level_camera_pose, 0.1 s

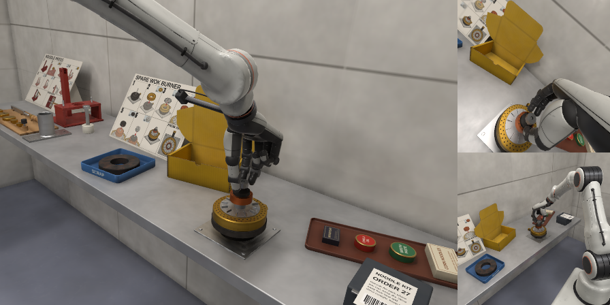R 56 337 706, 1 100 -1, 49 0 87, 37, tips 21 38 176, 34 96 178, 9 96 178, -14 57 94, -31 55 85. Camera 1285, 3 36 93, 100 -7 0
R514584427501600499549500587037t500500500i500500500m500500500r500500500l500500500

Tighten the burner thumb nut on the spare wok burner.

R514585427501600500517500598037i500501499
